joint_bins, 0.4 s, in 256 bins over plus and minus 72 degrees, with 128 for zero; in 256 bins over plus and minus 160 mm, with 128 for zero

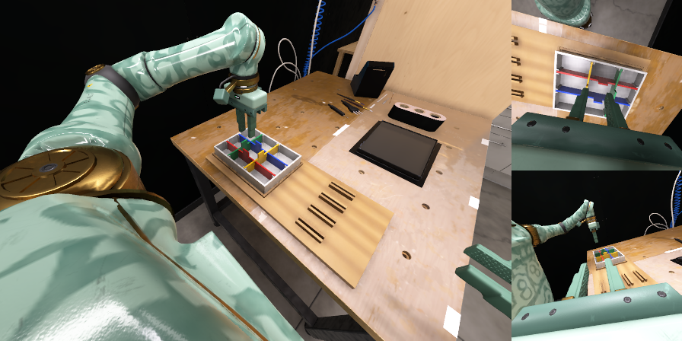R joints 86 75 -95 132 0 31 58, 378 -101 227, 11 99 1, 99 -11 -1, 30. L joints 92 75 -68 116 142 -131 -91, 414 377 176, 1 0 -100, -1 100 0, 30. Torso joints 295. Base. Head 46 48. Camera 139 56 468, 47 48 -74, 72 -70 0

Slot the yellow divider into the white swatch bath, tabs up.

128 128 128 128 128 128 128 70 130 138 129 134 134 125 127 70 128 128 128 128 128 128
